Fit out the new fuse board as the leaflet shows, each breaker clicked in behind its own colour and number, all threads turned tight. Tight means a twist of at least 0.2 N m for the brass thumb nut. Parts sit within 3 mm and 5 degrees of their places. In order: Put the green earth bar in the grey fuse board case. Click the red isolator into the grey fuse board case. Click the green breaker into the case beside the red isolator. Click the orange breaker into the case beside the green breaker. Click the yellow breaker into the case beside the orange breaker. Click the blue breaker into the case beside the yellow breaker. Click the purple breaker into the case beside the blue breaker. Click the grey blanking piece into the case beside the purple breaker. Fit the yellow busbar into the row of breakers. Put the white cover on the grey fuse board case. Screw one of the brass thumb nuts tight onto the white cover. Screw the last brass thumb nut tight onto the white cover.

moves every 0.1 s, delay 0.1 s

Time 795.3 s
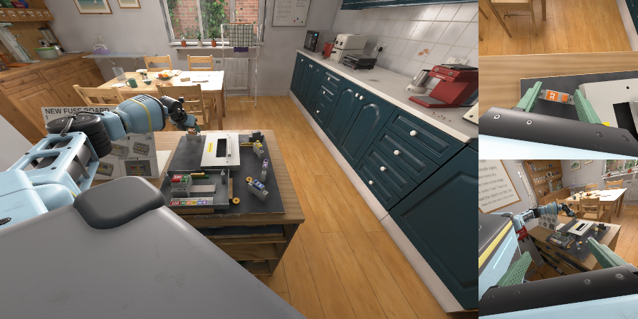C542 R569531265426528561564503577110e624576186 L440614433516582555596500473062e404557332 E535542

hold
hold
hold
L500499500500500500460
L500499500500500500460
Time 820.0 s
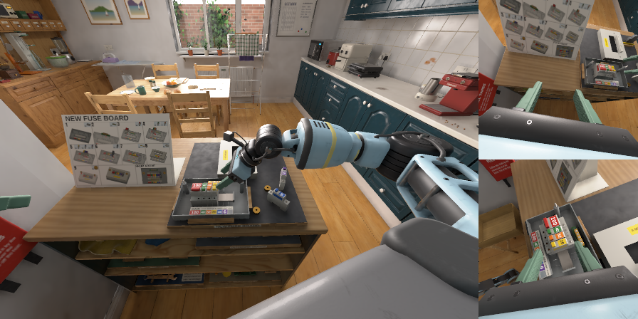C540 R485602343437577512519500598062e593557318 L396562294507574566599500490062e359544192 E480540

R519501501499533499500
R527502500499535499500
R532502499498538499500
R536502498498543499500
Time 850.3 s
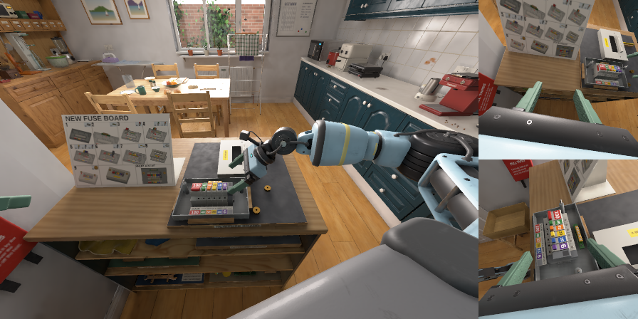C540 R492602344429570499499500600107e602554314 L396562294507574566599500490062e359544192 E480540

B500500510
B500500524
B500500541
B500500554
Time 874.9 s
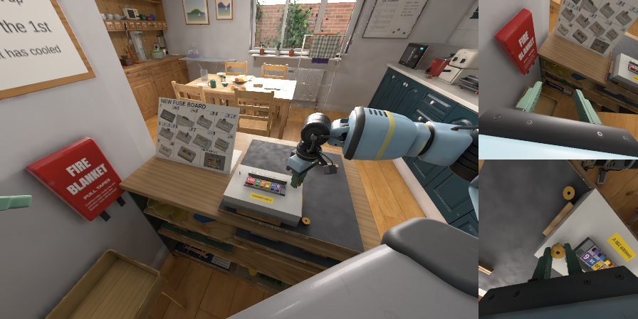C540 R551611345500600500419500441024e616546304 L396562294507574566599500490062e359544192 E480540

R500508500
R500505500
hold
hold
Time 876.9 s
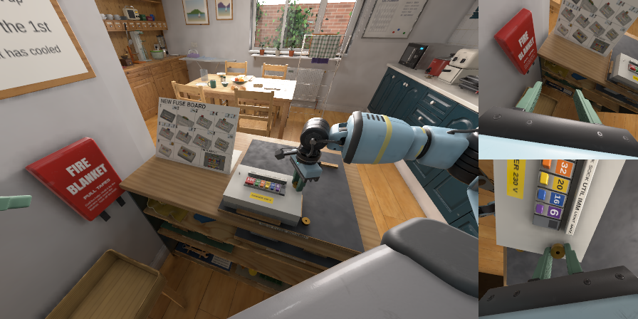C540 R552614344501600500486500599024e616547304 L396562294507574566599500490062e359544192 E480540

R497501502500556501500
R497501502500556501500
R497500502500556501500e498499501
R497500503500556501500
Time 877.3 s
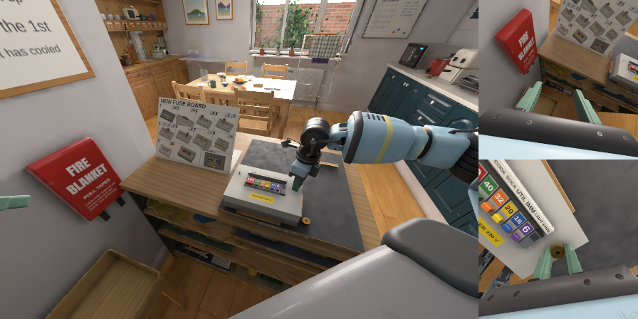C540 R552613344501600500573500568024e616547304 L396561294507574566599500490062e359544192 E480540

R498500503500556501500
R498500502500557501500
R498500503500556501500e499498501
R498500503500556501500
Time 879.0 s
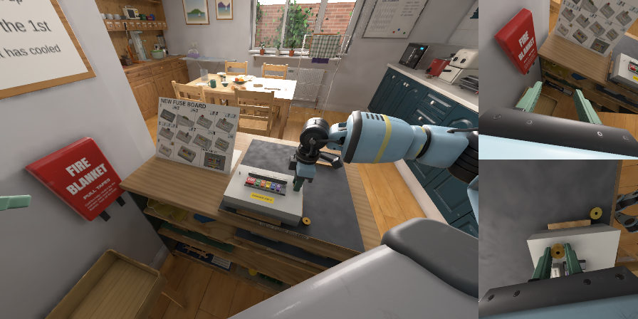C540 R551614344500600500478500402024e616547304 L396562294507574566599500490062e359544192 E480540

R501500500500484500500
R500500500500467500500
R500500500500451500500
R500500500501444500500e498498501
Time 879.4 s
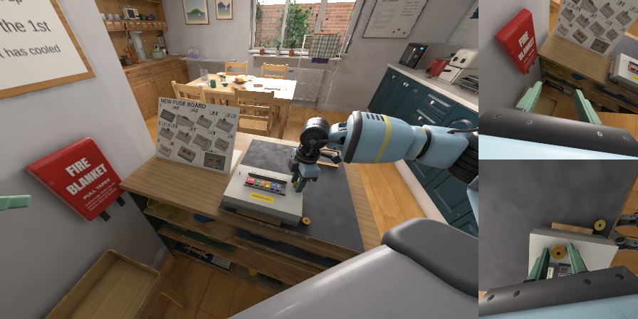C540 R552614344500600499516499401034e616547304 L396562294507574566599500490062e359544192 E480540

R500500500501443500500
R499500500500442500500
R500501500500442500500
R500500500500443500500e500498500
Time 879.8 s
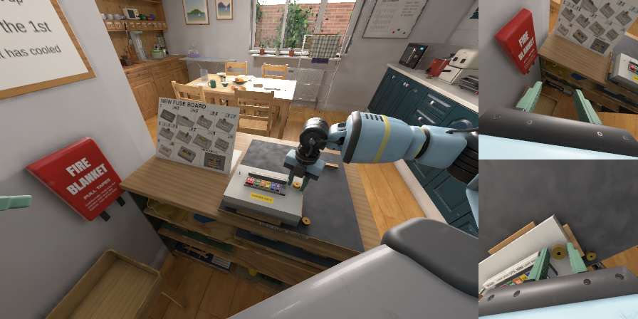C540 R552614344500600499586499448034e616547305 L396562294507574566599500490062e359544192 E480540

R500500500501443500500
R500500500501442500500
R500500500500442500500
R500500500500443500500e500498500
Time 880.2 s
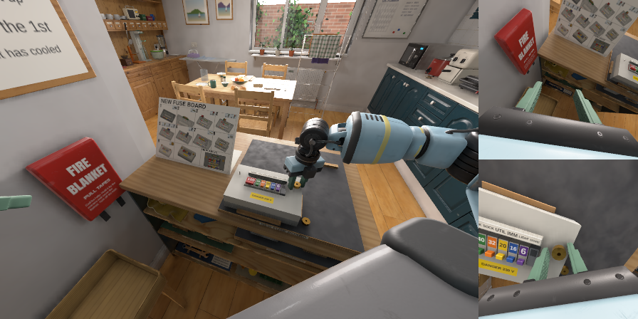C540 R552614344500600500598500522034e616547304 L396562294507574566599500490062e359544192 E480540

R500500500500443500500
R500499500500443500500
R500500500500443500500
R500500500500442500500e500498500
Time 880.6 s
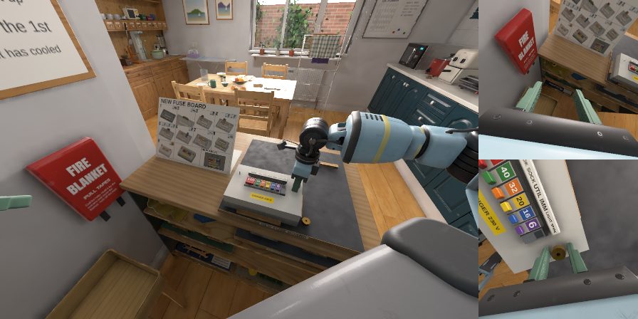C540 R552614344501600499536500593034e616547305 L396562294507574566599500490062e359544192 E480540

R500500500500442500500
R500500500500443500500
R500501500500443500500
R500500500500443501500e500498500
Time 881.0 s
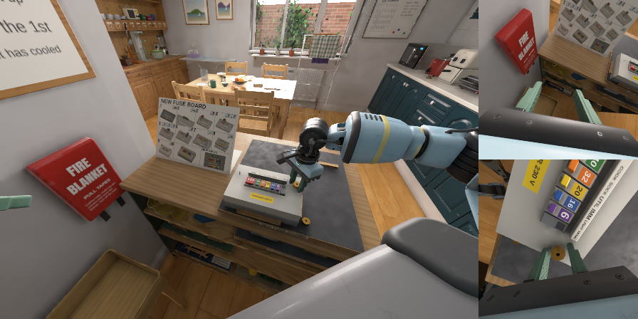C540 R552614344501600499452501588034e616547305 L396562294507574566599500490062e359544192 E480540

R500500500500443500500
R500500500501442500500
R500500500500442500500
R500500500500443500500e500498500
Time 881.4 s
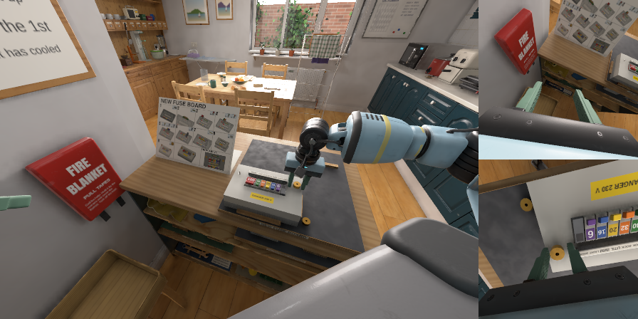C540 R552614344500600500404500530034e616547304 L396562294507574566599500490062e359544192 E480540

R500500500500443500500
R500500500500443500500
R500500500500446500500
R500500500500467500500
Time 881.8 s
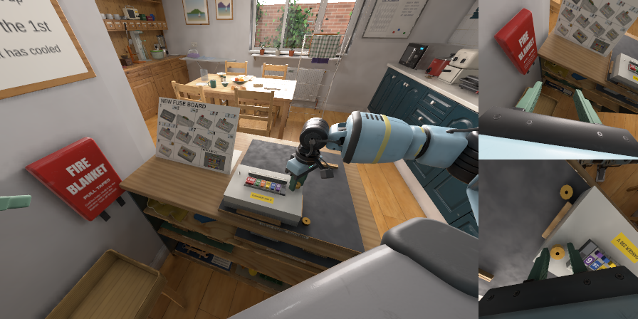C540 R552614344500600499422500438034e616547304 L396562294507574566599500490062e359544192 E480540

R500500500500489500500e500496500
hold
R500500500500500500500
R500500500
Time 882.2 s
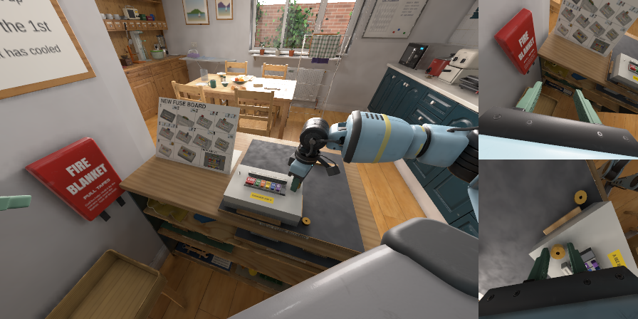C540 R552614344500600500435500424034e616546304 L396562294507574566599500490062e359544192 E480540

R500500500500501500465
R500500500500507500500
R500500500500516500500
R500500500500533500500
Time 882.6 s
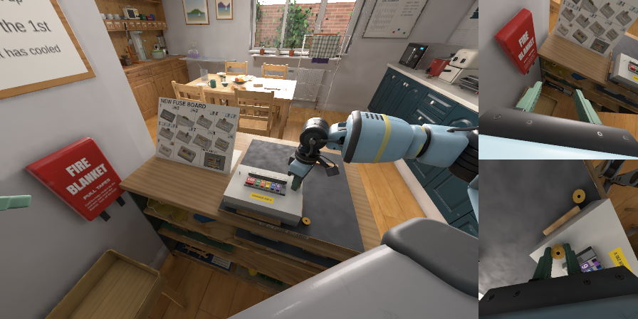C540 R552614344500600500430500429023e616546304 L396562294507574566599500490062e359544192 E480540

R500500500500549500500
R500500500500556500500
R500500499500557500500e500498500
R499500499500557500500
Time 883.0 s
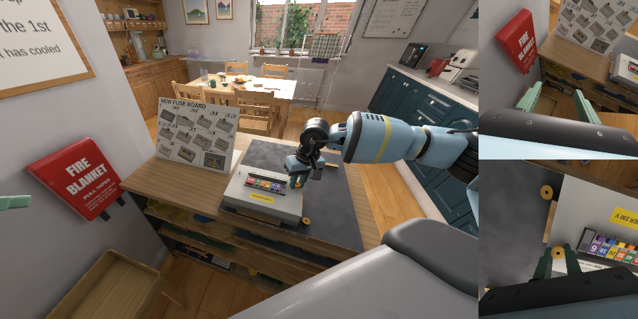C540 R552614344500600500400500494023e616547304 L396562294507574566599500490062e359544192 E480540

R499500499499557500500
R499500500499557500500
R499500500500557500500e500498500
R498500500500558500500
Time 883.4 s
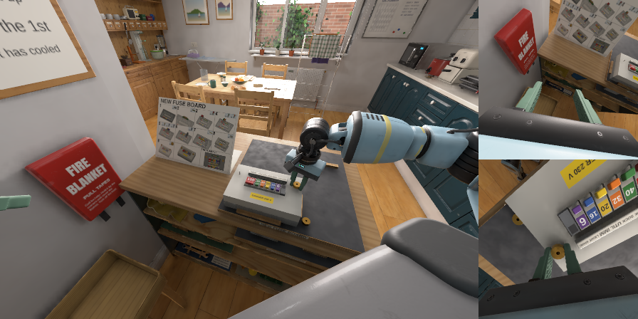C540 R552614344501600500431501572023e616547304 L396561294507574566599500490062e359544192 E480540

R498500500500558500500
R498500501500557500500
R498500501500557501500e500498500
R498500501500558501500
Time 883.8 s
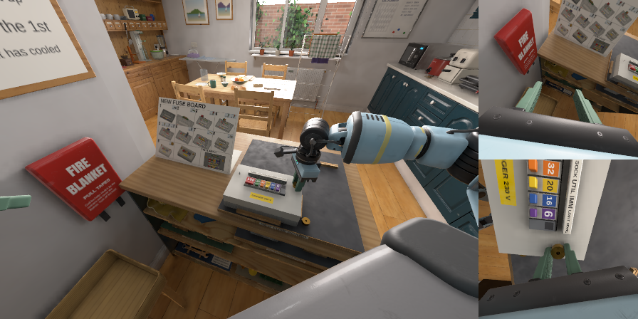C540 R552614344501600500511500599023e616547304 L396562294507574566599500490062e359544192 E480540

R498500501500558500500
R498500502500557500500
R498500502500557501500e500499500
R498500502500558501500
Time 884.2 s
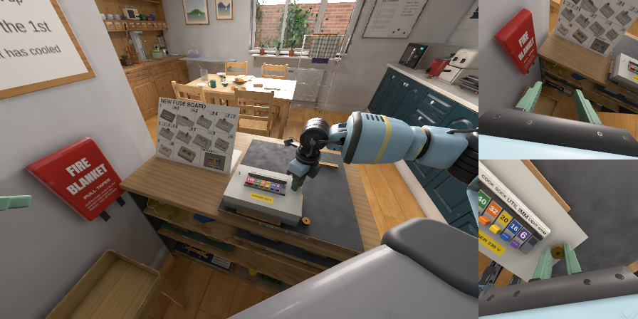C540 R552614344501600499583500556023e616547304 L396562294507574566599500490062e359544192 E480540

R498500502500558500500
R498500502500557500500
R499500502500557501500e500498500
R499500502500557500500
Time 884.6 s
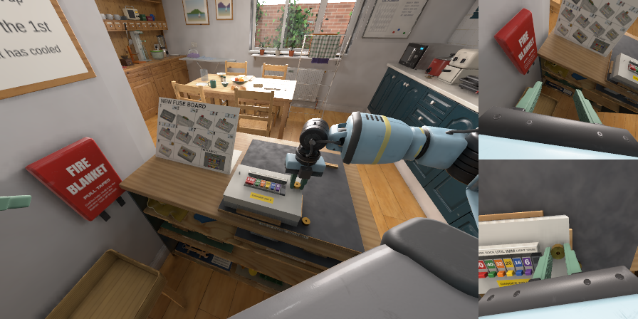C540 R552614344501600499596499472023e616548304 L396562294507574566599500490062e359544192 E480540

R499500502500558500500
R500500502500558500500
R500500502500558500500e500499500
R500500502500558500500
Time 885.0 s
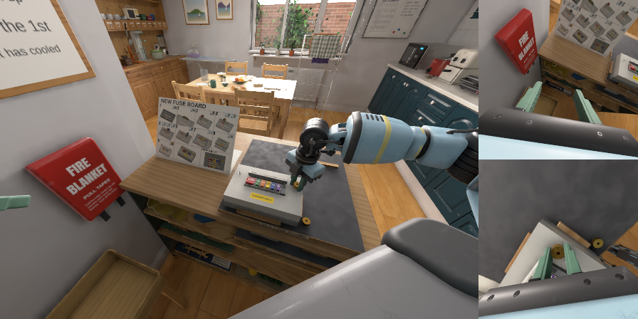C540 R552614344500600499540499408023e616547304 L396562294507574566599500490062e359544192 E480540

R500500501500553500500
R500500501500533500500
R500500501500512500500
hold
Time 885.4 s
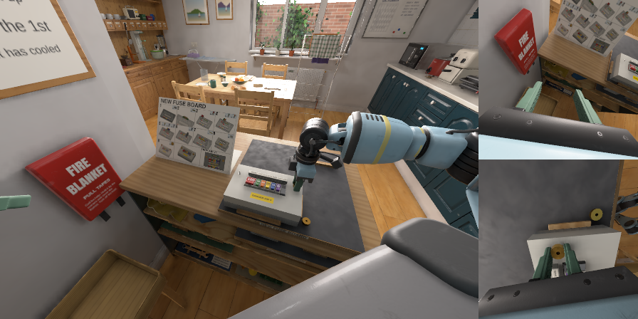C540 R552614344500600500479500402023e616547304 L396562294507574566599500490062e359544192 E480540

hold
R500500501500493500511
R500500501500483500500
R500500500500466500500e500497500
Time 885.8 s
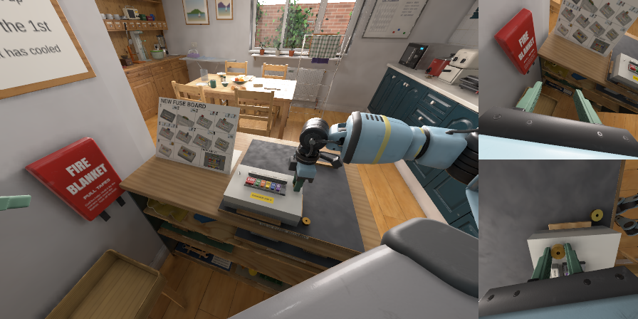C540 R552614344500600500486500401032e616548304 L396562294507574566599500490062e359544192 E480540

R500500499500451500500
R500500500500444500500
R501500500500443500500
R500500500501442500500e501498499
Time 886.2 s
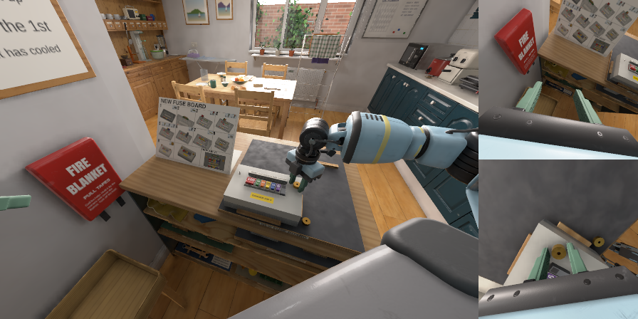C540 R552614344501600499556499417034e616547304 L396562294507574566599500490062e359544192 E480540

R500500500501442500500
R500500500500443500500
R500501500500443500500e500499500
R500500500500442500500
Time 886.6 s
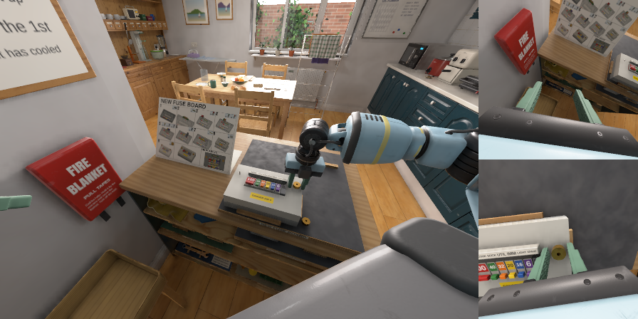C540 R552614344501600500598499479034e616547304 L396562294507574566599500490062e359544192 E480540

R500499500500442500500
R500500500500443500500
R500500500500443500500e500498500
R500500500500443500500
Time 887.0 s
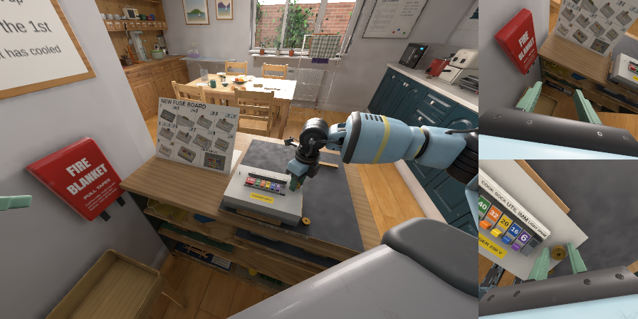C540 R552614345501600499579500561034e616548305 L396562294507574566599500490062e359545192 E480540

R500500500500443500500
R500501500500442500500
R500500500500442501500e500498500
R500499500500443501500
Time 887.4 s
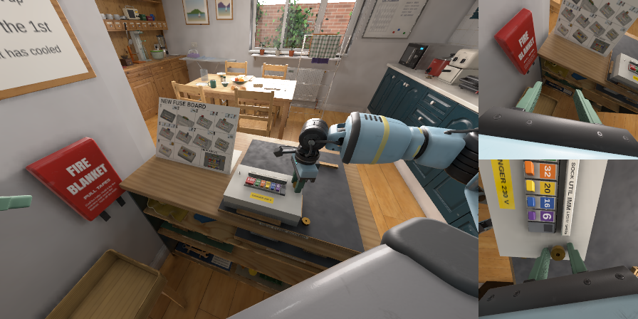C540 R552614345501600499492501600034e616548305 L396562294507574566599500490062e359544192 E480540

R500499500501443500500
R500500500501443500500
R500501500500443500500e500498500
R500500500500443500500
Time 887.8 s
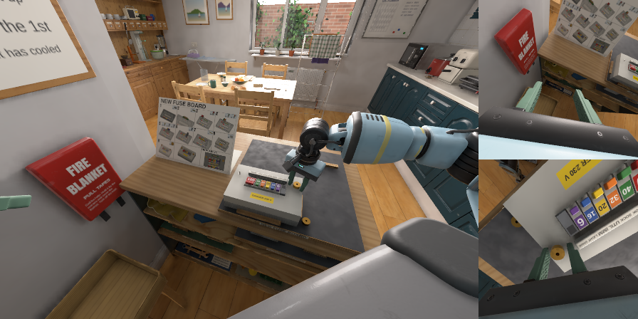C540 R552614344500600500419500559034e616547304 L396562294507574566599500490062e359544192 E480540

R500500500500442500500
R500500500500442500500
R500500500500443500500e500498500
R500500500501443500500
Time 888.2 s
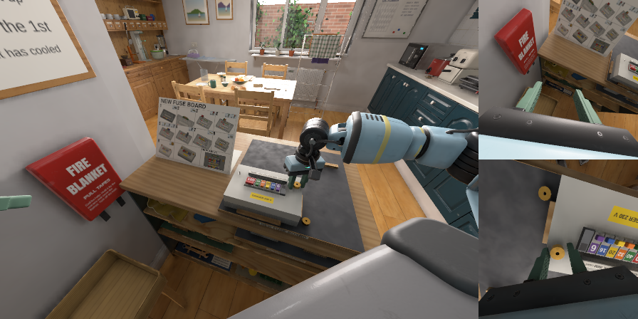C540 R552614344500600499403500476034e616547304 L396562294507574566599500490062e359544192 E480540

R500500500501446500500
R500500500500467499500
R500500500500489500500
R500500500500498500500
